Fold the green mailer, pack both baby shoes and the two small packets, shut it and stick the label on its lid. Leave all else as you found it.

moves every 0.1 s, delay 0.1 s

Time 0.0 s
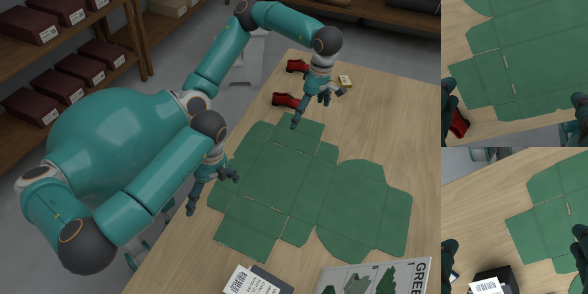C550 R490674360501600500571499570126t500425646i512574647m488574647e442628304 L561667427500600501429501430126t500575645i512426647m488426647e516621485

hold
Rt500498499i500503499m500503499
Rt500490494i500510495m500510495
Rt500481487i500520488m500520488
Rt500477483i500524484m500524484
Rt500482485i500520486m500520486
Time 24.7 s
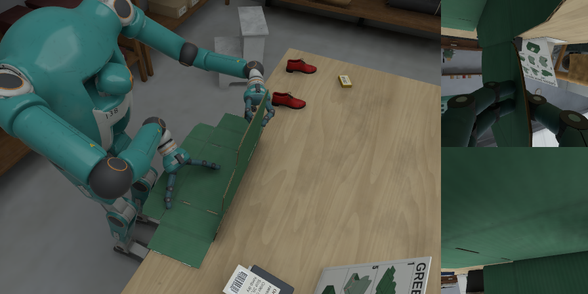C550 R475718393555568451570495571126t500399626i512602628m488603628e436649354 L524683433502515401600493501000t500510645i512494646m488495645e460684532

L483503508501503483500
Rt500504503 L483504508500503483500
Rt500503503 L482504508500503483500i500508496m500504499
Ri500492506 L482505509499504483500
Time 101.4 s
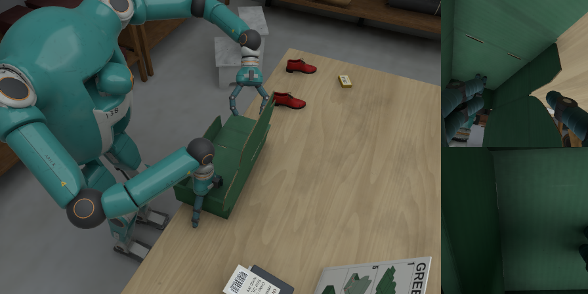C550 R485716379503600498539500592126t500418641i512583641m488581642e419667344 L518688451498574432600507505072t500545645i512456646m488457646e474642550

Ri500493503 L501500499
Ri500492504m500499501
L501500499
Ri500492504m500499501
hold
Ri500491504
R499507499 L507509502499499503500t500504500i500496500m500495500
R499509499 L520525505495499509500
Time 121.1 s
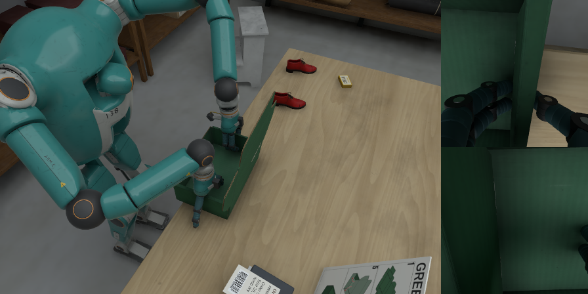C550 R485716380504600500539498592126t500417641i512581643m488581642e418667344 L507712435513599494540500591014t500522645i512492647m488492647e488608495

Rt500502501 L501501500t500483494i500512493m500512493
Lt500474488i500519488m500519488
Rm500498502 Lt500476487i500520488m500520488
Lt500476488i500521489m500521489
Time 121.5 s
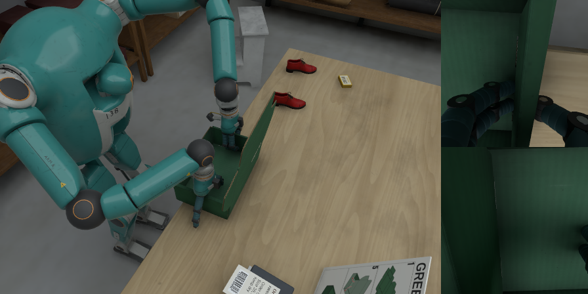C550 R485716380504600500539498592126t500418641i512581643m488581642e418667344 L507712434513599494541500591004t500515643i512495645m488495645e488609495

R500510497m500497502 L507499498t500477488
R505509494495501503500 L516499492
R512508490m500497501 L524500487500501500500m500522488
R518508486495502503500 L526500486500502500500e499511489
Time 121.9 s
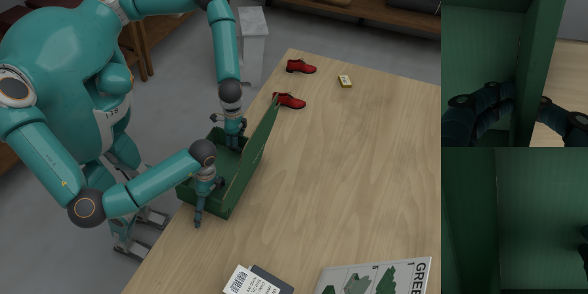C550 R488716379504600500540499592126t500419642i512581643m488581643e420666345 L513712432512599494541500591003t500515643i512496645m488494646e488612493

R522508483 L525500486
R523509482495502502500t500499500 L525500486500501500500
R523509483495503502500 L524500486500501500500
R524509482495504502500 L524500486500501500500
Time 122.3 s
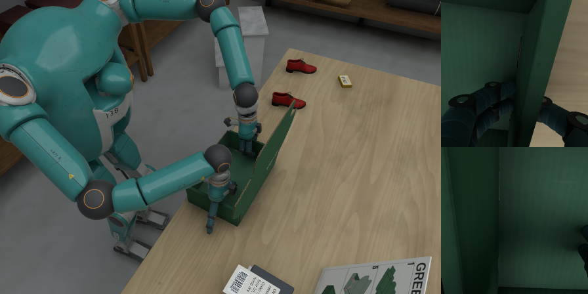C550 R498716373503600500541499591126t500418642i512581642m488581643e426662349 L524712427512599494543501590003t500515643i512496646m488494646e487618488

R519509485i500484507 L519500489500501500500
R509509490 L509500494
Rt500501500
Ri500484506
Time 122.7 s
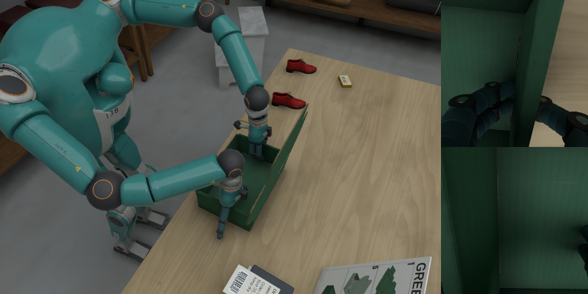C550 R504716371503600500542499591126t500418642i512581643m488581643e430660352 L529712424512599493544501590003t500515643i512495646m488495646e487622485

hold
R499500495t500509504i500485505m500491504
R497484492t500511504i500485504m500488504
R496468494t500510503i500489503
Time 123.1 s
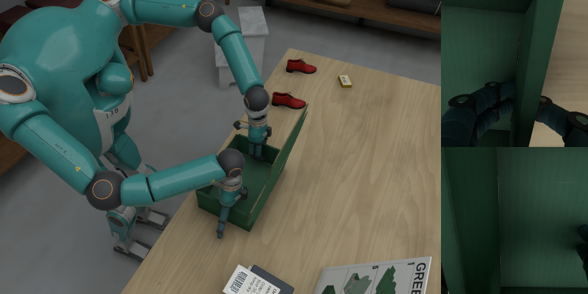C550 R503713369502600498543501590126t500425645i512571646m488574645e430659351 L529712424512599493544501590003t500515643i512495646m488495646e487622485

R495457501t500506501i500491500m500490501
R493456509499500499500i500489500m500487500
R493459518501497495500t500503500i500489500m500488500
R496470527502493488500t500509500i500489500m500488500
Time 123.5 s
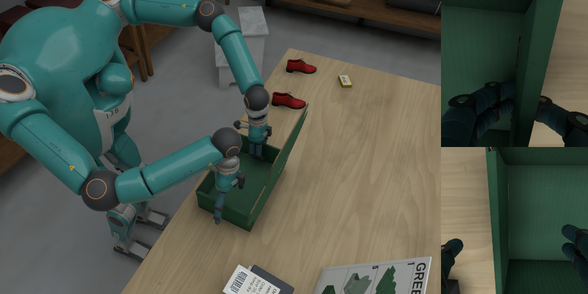C550 R500694373506600497542501591110t500431646i512558647m488559647e429653347 L529712424512599493544501590003t500515643i512495646m488495646e487621485

R499484538504489480500t500510500i500489500m500488500
R501494544505486474500t500510500i500489500m500488500
R503498546506485472500t500509500i500496500m500495500
R504499546506484471500t500509500i500496500m500495500 L500501500
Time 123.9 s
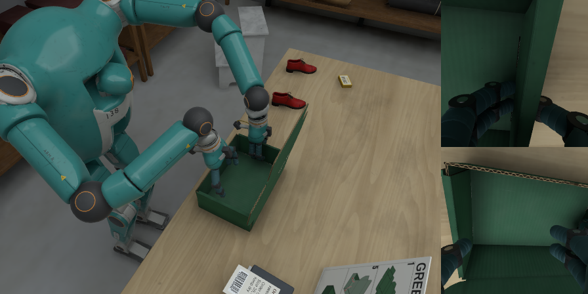C550 R501689391540591509520482596086t500443646i512547647m488547647e421661343 L529712424512599493544501590003t500515643i512495646m488495646e487622485

R504500546506484471500t500509500i500497500
R504500546506484471500i500500499m500499500
R504500546506484471500t500510500i500490500m500490500
R504500546506484471500t500500499i500499500m500499500
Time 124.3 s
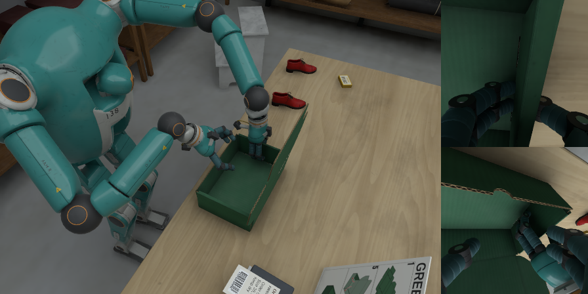C550 R503688411570565530486471595074t500453646i512544646m488544647e411674344 L529712424512599493544501590003t500515643i512495646m488495646e487622485

R505501546506484470500t500499499i500499500m500499500
R507502544506486473500t500500499i500503500m500504500
R511505540505489479500t500502500m500502500
R517508535503492486500
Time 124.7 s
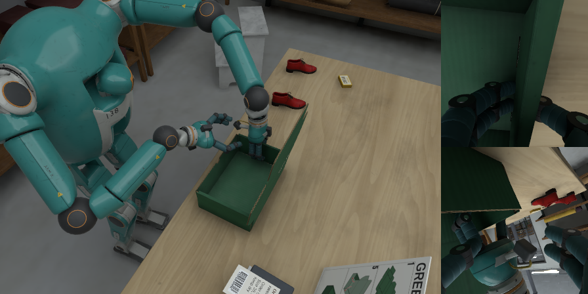C550 R505688431580532550456474586072t500454645i512543647m488543647e405686351 L529712424512599493544501590003t500515643i512495646m488495646e487622485

R521511529501496493500
R517509519
R508506509
hold
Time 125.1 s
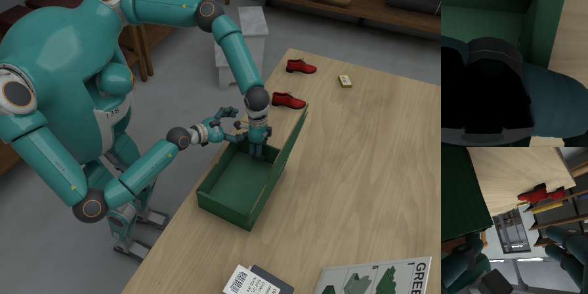C550 R512692440580526554452476584071t500455645i512543647m488543647e410688359 L529712424512599493544501590003t500515643i512495646m488495646e487622485

hold
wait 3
R500500499
hold
hold
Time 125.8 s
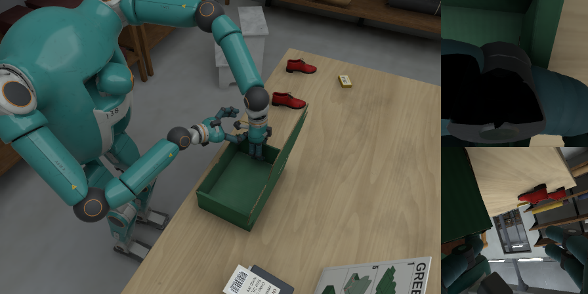C550 R512692440580526553452475584071t500455645i512543647m488543647e410688359 L529712424512599493544501590003t500515643i512495646m488495646e487622485

hold
R501507498 Lt500481491i500517491m500518491
R502513496 L500500500501500499500t500484493i500514493m500515492
R501513497501500500500 L500501500502500499500t500487495i500512494m500514494
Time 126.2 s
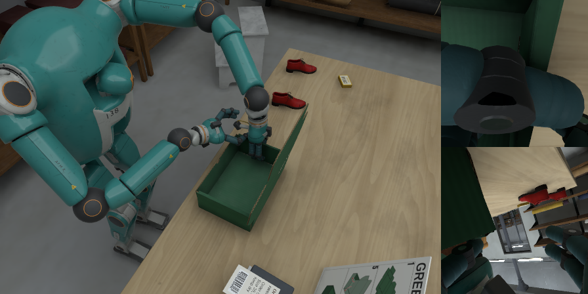C550 R512693439580525554452476584070t500457645i512543647m488543647e409688359 L529712424513599494544500590004t500515643i512495646m488494646e487622485

R500513498 L500502500503500498500t500488495i500511495m500513494
R500515499t500496500 L500503500503500498500t500489496i500510496m500512495
R500516499 L500504500504500498500t500490496i500509496m500511495
R500516499t500495501 L500505500505500498500
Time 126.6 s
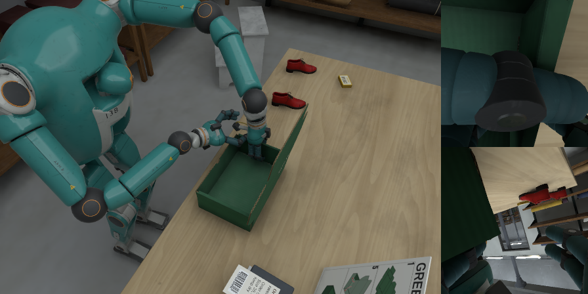C550 R512694439581523554451477584068t500458645i512543647m488543647e409688359 L529712424515599498544495589005t500516644i512495646m488495646e486622482

Rt500494501 L500506500506500497500t500490496m500510495
Rt500493501 L500506500505500498500t500491497i500508497m500509496
Li500507497
Rt500492500 Lm500508497
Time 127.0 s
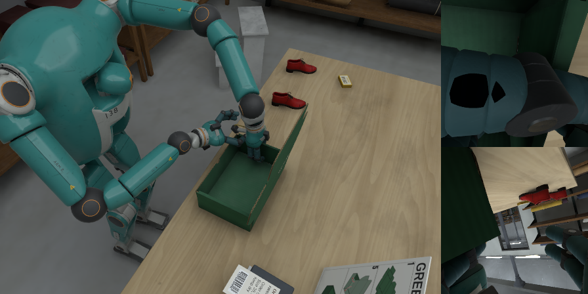C550 R512694439581523554451478584069t500458646i512543647m488543647e408688360 L528713423518598504544488589005t500517644i512496645m488495645e485622478

Rt500492500 Lm500507497
Rt500491500
Li500506498
R501514498t500491500 Lt500492497i500504498m500505498
R501508498 Lt500497499i500501499m500502499
R500502498t500490500 Lt500501500i500499500m500499500
R500500498 Lt500502500i500498500m500498500
